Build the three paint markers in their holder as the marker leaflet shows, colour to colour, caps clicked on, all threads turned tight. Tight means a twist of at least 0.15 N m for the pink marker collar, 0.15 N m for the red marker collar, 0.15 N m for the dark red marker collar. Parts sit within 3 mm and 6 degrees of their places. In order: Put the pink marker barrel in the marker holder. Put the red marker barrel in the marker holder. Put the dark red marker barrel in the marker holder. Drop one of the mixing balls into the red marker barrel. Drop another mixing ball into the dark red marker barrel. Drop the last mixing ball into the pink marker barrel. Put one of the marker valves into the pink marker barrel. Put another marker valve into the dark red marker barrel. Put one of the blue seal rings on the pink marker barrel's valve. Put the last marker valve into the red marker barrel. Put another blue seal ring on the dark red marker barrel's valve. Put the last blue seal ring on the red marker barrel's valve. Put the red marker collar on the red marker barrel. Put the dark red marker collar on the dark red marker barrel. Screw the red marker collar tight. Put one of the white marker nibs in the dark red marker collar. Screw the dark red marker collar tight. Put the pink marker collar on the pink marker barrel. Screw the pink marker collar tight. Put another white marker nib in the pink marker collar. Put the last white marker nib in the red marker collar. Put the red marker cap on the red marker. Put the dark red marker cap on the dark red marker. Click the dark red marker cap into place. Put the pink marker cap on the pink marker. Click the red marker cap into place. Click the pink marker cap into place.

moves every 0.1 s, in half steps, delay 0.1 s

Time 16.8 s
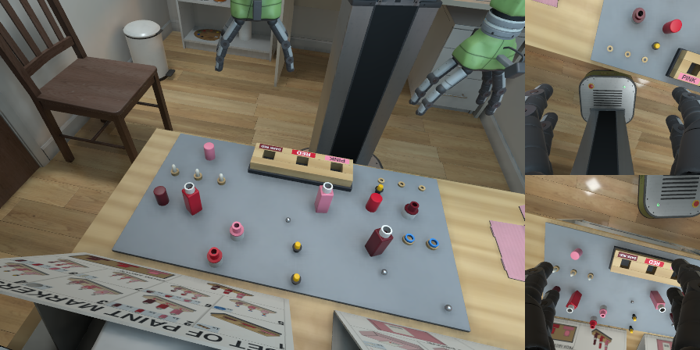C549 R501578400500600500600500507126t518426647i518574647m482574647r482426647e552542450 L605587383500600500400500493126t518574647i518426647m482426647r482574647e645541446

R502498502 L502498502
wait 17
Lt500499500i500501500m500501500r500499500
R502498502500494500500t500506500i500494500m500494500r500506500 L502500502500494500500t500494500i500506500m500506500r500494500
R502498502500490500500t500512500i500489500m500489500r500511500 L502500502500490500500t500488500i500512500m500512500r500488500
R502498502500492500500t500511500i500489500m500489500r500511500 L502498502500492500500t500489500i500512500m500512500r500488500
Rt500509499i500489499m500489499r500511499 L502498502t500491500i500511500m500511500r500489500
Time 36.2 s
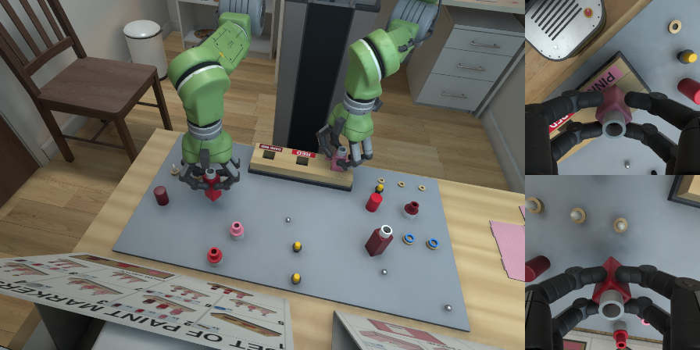C549 R483623355500600500600500507007t519488630i518511630m482511630r482489630e494565432 L553623377499600499560499420022t519520630i518482631m482482631r482518631e594571442

R610474557502468500500 L506454483502494498500
R608476557502468498500 L515470452502482498500
R608476557502468498500 L523488415500470500500
R608476557502468498500t500503498m500492495r500509495 L531500388500460500500
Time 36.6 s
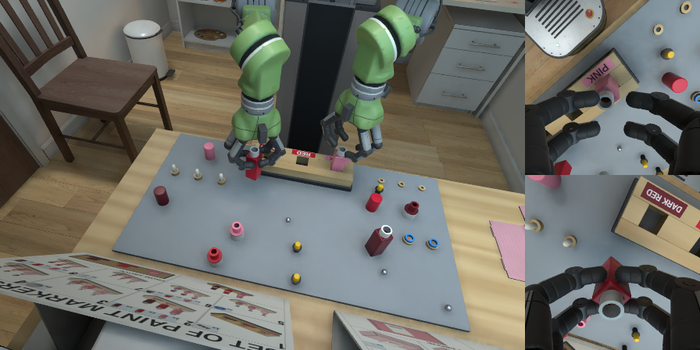C549 R505618367499600500596501529007t519488630i518511630m482511630r482489630e500566443 L554614372500600500564500423025t519520630i518479631m482479631r482521631e592568438

R605478554500468498500 L536504375500454500500
R597486550500472498500 L539502369500452500500
R575502539502478498500 L539502371498452500500
R544518524502488498500 L535504379498454500500
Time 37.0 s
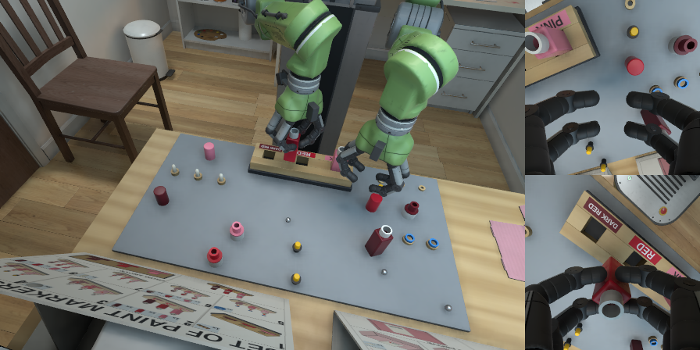C549 R526614378499600499587501549007t519488630i518511630m482511630r482489630e503566450 L561615348500600501584501446025t519520630i518479631m482479631r482521631e587566419

R518522510 L528510404498464500500
R503512503500498498500 L518518438498478500500
R500502502 L508518471496488499500
L502510492
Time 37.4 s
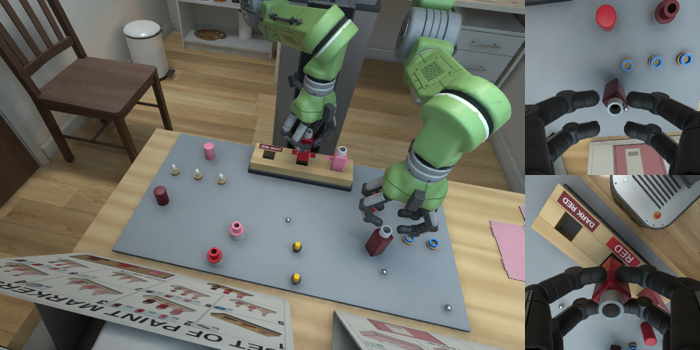C549 R532617380500600500584500554007t519488630i518511630m482511630r482489630e504567451 L567617327500600501595501469025t519520630i518479631m482479631r482521631e585561402

hold
hold
hold
hold
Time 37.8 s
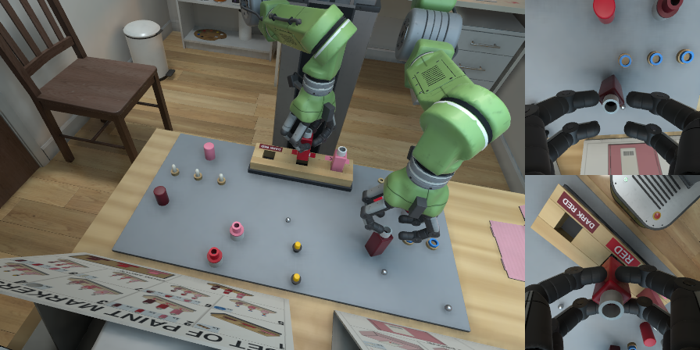C549 R532617381500600500584500554007t519488630i518511630m482511630r482489630e504567451 L567618326500600500596500471025t519520630i518479631m482479631r482521631e585562401

hold
L498498502
R500500502
hold
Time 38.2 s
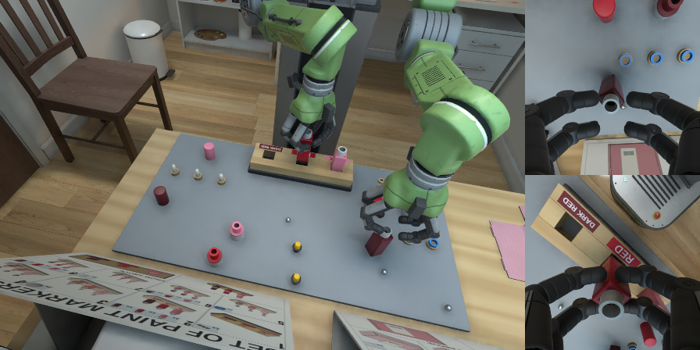C549 R532617381500600500584500554007t519488630i518511630m482511630r482489630e504567451 L567618326500600500596500471025t519520630i518479631m482479631r482521631e585562401

L500500502
hold
L500502502500502500500
R502506502498502500500 L500514502500512500500
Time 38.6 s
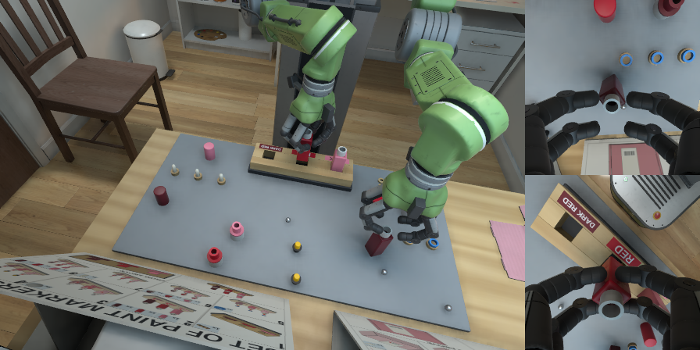C549 R532618381500600500584500554007t519488630i518511630m482511630r482489630e504567451 L567619326500600500596500471025t519520630i518479631m482479631r482521631e585562401

R502514502496504499500 L500532502502524500500
R502518502t500502499 L500542502500530500500
R500516500 L498542500500526500500t500496501i500503500m500503500r500497500
L498536502500516500500t500494501i500505500m500505500r500494500
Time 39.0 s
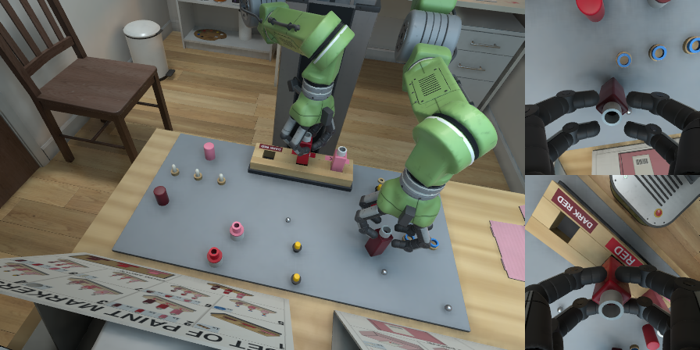C549 R532620380500600499585500553007t519488630i518511630m482511630r482488630e504569452 L567625326500600500590500456025t519520630i518479631m482479631r482521631e585562401

R500502502 L500522502t500494500i500505500m500505500
L500510502i500505500m500505500r500494500
Rr500509494 Lt500498500i500505500m500505500r500494500
Lt500498500i500505500m500505500r500494500
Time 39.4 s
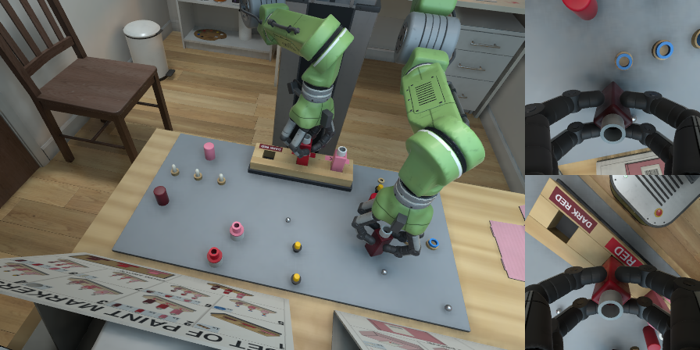C549 R532621380500600499585500553007t519487630i518510630m482511630r482488630e504569452 L567630326500600501588501452013t519514631i518485631m482485631r482514631e585563400

Lt500497500i500505500m500505500
Lt500496500
Lt500500499i500502498m500502499r500498498
Lt500499498i500505496m500504497r500494496
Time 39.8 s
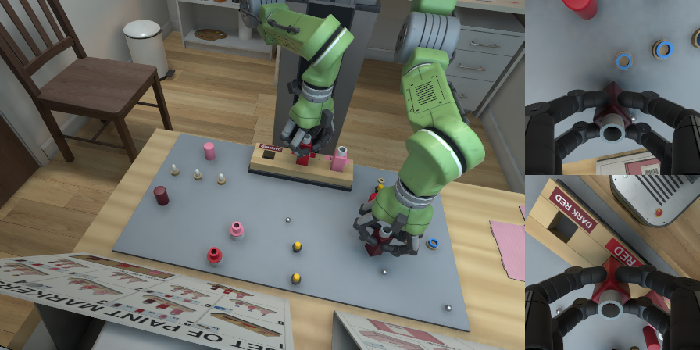C549 R532621380500600499585500553007t519487630i518510630m482511630r482488630e504569452 L567630326500600501588500452008t519512631i518488632m482489631r482510632e585563400

Lt500497496i500508494m500507495r500491494
R500502502 Lt500498498i500505497m500505497r500493496
R500514502
R500526502i500495497m500494497r500507496
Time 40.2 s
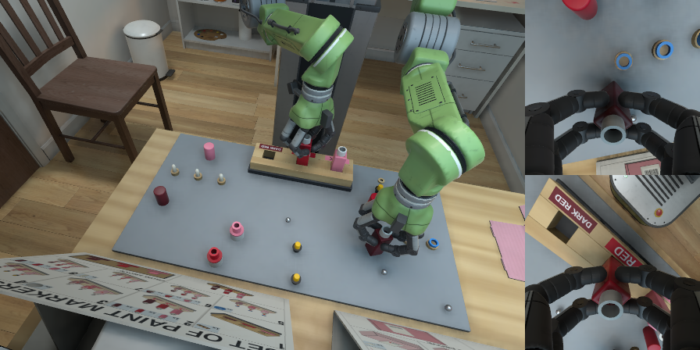C549 R532622380500600499585500553007t519487630i518510630m482511630r482488630e504569452 L567630326500600501588500452008t519513630i518489630m482489630r482510631e585563401

R500524502t500501500i500498499m500498499r500503499
R500516502t500499500i500501500m500501500r500499500
R500506502t500498500
Rt500497500i500502500m500503500r500497500
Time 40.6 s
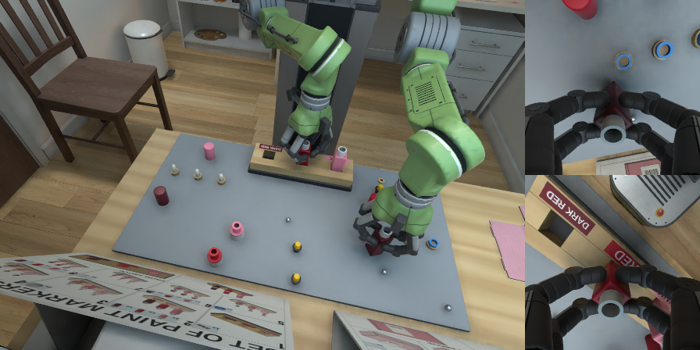C549 R532626380500600499585500553008t519487630i518511630m482511630r482488630e504570453 L567630326500600501588500452008t519513630i518489630m482489630r482510631e585563401

Rt500497500i500503500m500503500r500497500
R500494502t500495500i500507500m500507500r500494500 L499496504
R500476502t500495500i500507500m500507500r500494500 L497486505500502500500
R500458502t500499500i500503500m500503500r500498500 L492476510
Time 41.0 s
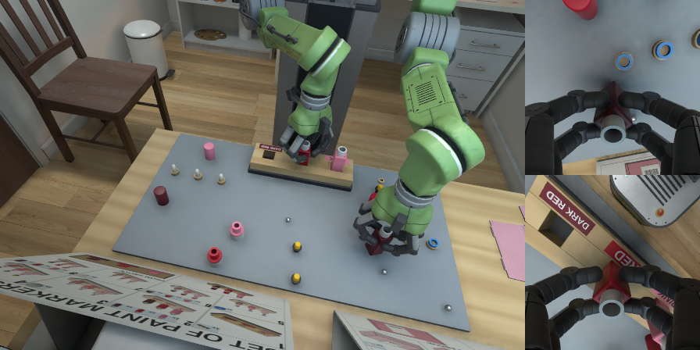C549 R532626380500600499585500553017t519482630i518515630m482516630r482484630e503570453 L566630326500600501588500452008t519513630i518489630m482489630r482510631e585563401

R500450502t499500500i500502500m500501500r500499500 L473468531500508500500
R495452503t500501500 L451468555500512500500
R474460505 L430464577500516500500
R448468505 L419462586500520500500i500506497m500506496r500492495
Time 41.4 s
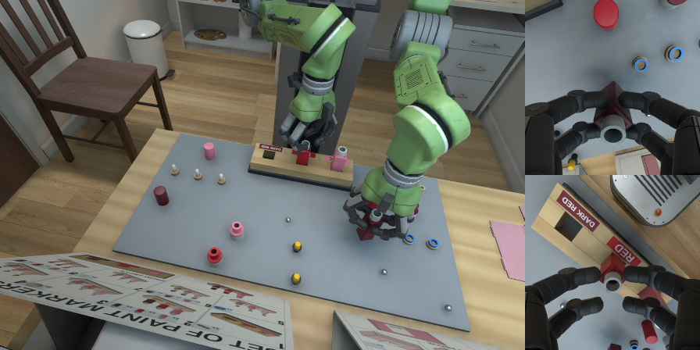C549 R531616381500600499585500553021t518482630i518518630m482518630r482482630e504568452 L560624333500600500585500447008t519513630i518489630m482489630r482510631e584564405

R415472504 L414460591500520500500t500497499i500507497m500507496r500491495
R392470505 L414460591500520500500t500496498m500508495
R380468504502498502500 L414462591502520500500
R378468506 L414462591502522500500i500507496
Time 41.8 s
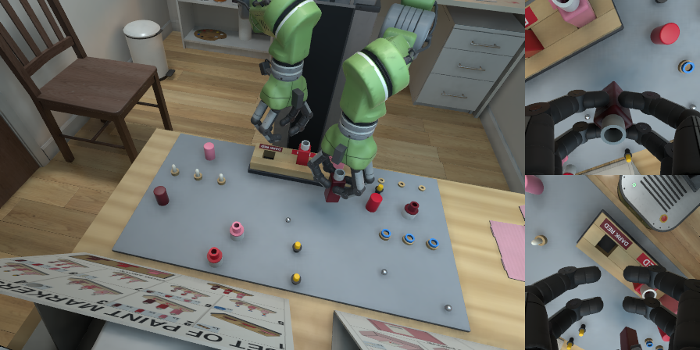C549 R513610381501600499585500553021t519482630i518519630m482518630r482482630e501566456 L542615352500600499576499435008t519512630i518489630m482489630r482510631e581566417

R376468505502498502500 L414462591502522500500
R378468506502498502500 L414464591502522500500
R378466506 L414470593502522500500
R380466506500498502500 L416484592502520500500
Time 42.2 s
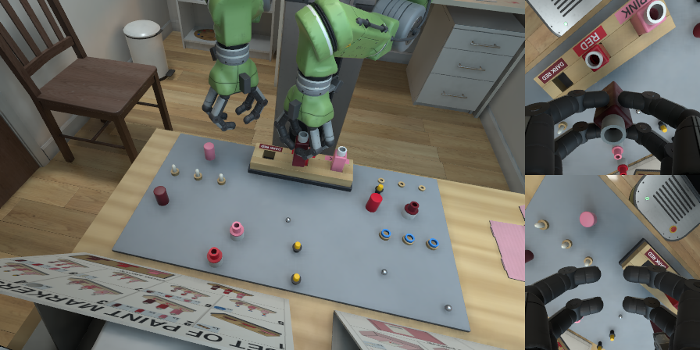C549 R488603382501600499584500554021t519482630i518519630m482518630r482482630e498561456 L525608370500600500565500424008t519512630i518489630m482489630r482510631e577565424

R386470505500496502500 L430510577502516500500
R403476503 L449536556502512500500
R434494502 L473550531
R467510501 L491546512
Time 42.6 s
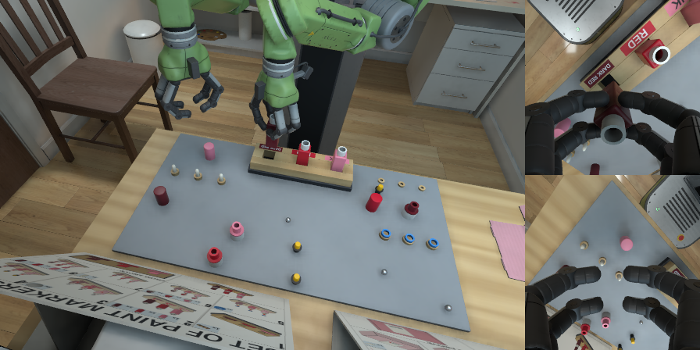C549 R466598383501600499583499556021t519482630i518519630m482518630r482482630e494557452 L511612384501600500557500418008t519512630i518489630m482489630r482510631e573566427

R489510502 L502528502
L504508501500502502500
R502498502 Lt500498499i500505498m500505497r500493496
hold
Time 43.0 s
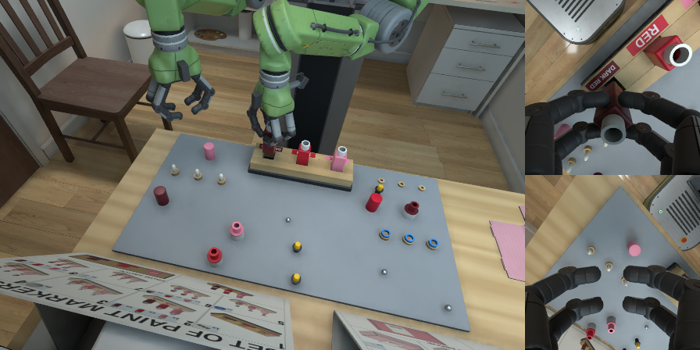C549 R463600383500600499583500556021t519482630i518519630m482518630r482482630e493557451 L511617385500600500556500417008t519512630i518489630m482489630r482510631e573568428

hold
hold
R504498501
L504498501
hold
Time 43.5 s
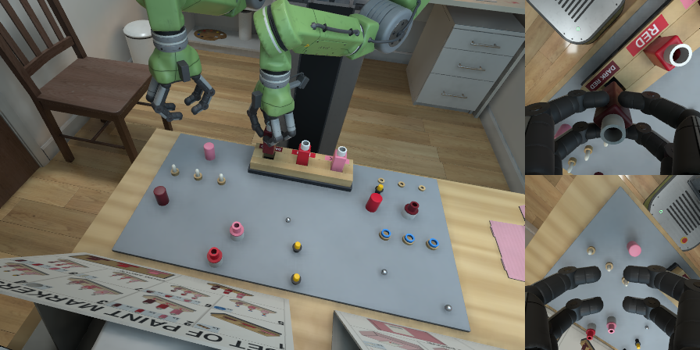C549 R464600383500600499583500556021t519482630i518519630m482518630r482482630e493557452 L511617385500600500556500417008t519512630i518489631m482489630r482510631e573568428

hold
hold
L502510500498496502500
L502520500498494502500
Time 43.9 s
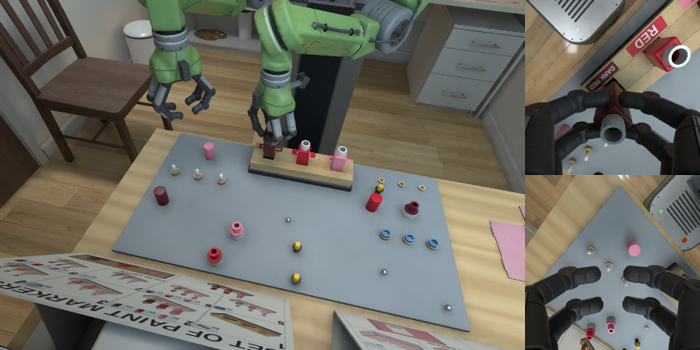C549 R464600383500600499583500556021t519482630i518519630m482518630r482482630e493557452 L511617385500600500556500417008t519512630i518489631m482489630r482510631e573568428

L502522502498496502500
L502518502
hold
L504504501
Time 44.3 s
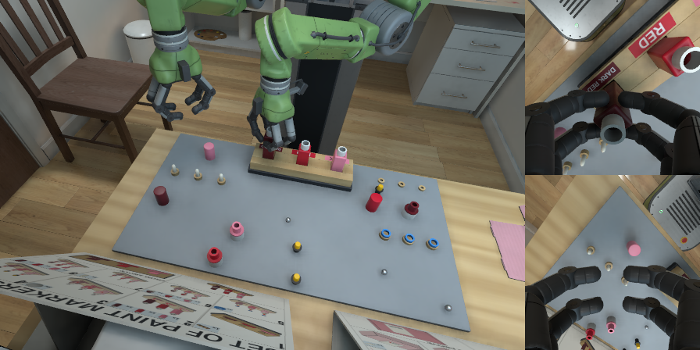C549 R464600383500600499583500556021t519482630i518519630m482518630r482482630e493557452 L511621385500600499558499419008t519512630i518489631m482489630r482510631e574570429

hold
Lm500505496
L502500502t500499499
L502512502
